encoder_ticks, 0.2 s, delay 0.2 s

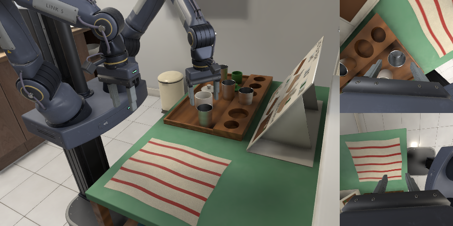R joints -25 14 -7 110 -19 64 -66, 381 -148 219, 0 0 -100, -100 -8 0, 49. L joints 0 38 16 97 -36 57 -3, 480 135 117, 0 0 -100, -64 -77 -1, 80. Torso joints 509. Base. Camera 889 -600 571, -53 68 -51, 82 56 -10
1758,2207,1970,3303,1827,2777,1297,49,2043,2479,2233,3154,1635,2695,2013,80,509,0,0,2048

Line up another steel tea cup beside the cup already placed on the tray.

1758,2207,1970,3303,1827,2777,1297,49,2044,2485,2235,3157,1638,2687,2012,80,509,0,0,2048
